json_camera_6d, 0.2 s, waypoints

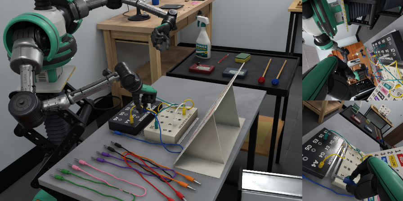R -32 34 1239, 4 88 48, 57 -41 71, 2, tips 15 34 125, 16 58 125, 7 45 62, -10 42 56, -22 42 51. L 57 -248 1506, 27 77 -58, 96 -17 22, 8, tips 15 -30 124, 15 -63 125, 6 -43 74, -10 -40 66, -22 -39 59. Base. Camera 1550, -7 -89 -46
{"right": {"position": [-0.032, 0.034, 1.239], "rotation": [-0.821, -0.240, 0.518, 0.569, -0.415, 0.710], "gripper": 0.002, "thumb": [0.015, 0.034, 0.125], "index": [0.016, 0.058, 0.125], "middle": [0.007, 0.045, 0.062], "ring": [-0.010, 0.042, 0.056], "little": [-0.022, 0.042, 0.051]}, "left": {"position": [0.057, -0.248, 1.506], "rotation": [-0.067, 0.617, 0.784, 0.960, -0.175, 0.219], "gripper": 0.008, "thumb": [0.015, -0.030, 0.124], "index": [0.015, -0.063, 0.125], "middle": [0.006, -0.043, 0.074], "ring": [-0.010, -0.040, 0.066], "little": [-0.022, -0.039, 0.059]}, "base": [0.000, 0.000, 0.000]}

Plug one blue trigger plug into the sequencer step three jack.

{"right": {"position": [-0.002, 0.021, 1.248], "rotation": [-0.791, -0.091, 0.605, 0.583, -0.414, 0.699], "gripper": 0.000, "thumb": [0.016, 0.050, 0.120], "index": [0.018, 0.045, 0.121], "middle": [0.007, 0.045, 0.062], "ring": [-0.011, 0.043, 0.056], "little": [-0.022, 0.042, 0.051]}, "left": {"position": [0.057, -0.248, 1.507], "rotation": [-0.067, 0.617, 0.784, 0.960, -0.174, 0.219], "gripper": 0.009, "thumb": [0.015, -0.029, 0.125], "index": [0.015, -0.063, 0.126], "middle": [0.006, -0.043, 0.074], "ring": [-0.010, -0.040, 0.065], "little": [-0.021, -0.040, 0.059]}, "base": [0.000, 0.000, 0.000]}
